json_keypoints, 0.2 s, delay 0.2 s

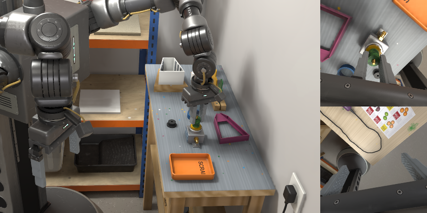R 451 -451 292, 0 0 -100, 0 -100 0, 110. L 564 142 82, 0 0 -100, -64 -77 0, 22. Base. Camera 905 -1029 926, -31 77 -55, 91 42 7
{"right": {"points": [451.0, -451.0, 411.7, 451.0, -385.9, 291.8, 450.9, -515.9, 291.7]}, "left": {"points": [564.8, 142.5, 202.0, 551.1, 126.1, 82.0, 577.9, 158.5, 81.9]}, "base": [0.0, 0.0, 0.000]}

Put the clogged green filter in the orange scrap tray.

{"right": {"points": [450.9, -451.1, 411.7, 450.9, -386.0, 291.8, 450.8, -516.0, 291.7]}, "left": {"points": [564.7, 141.8, 210.9, 552.3, 127.0, 91.0, 576.7, 156.4, 90.9]}}
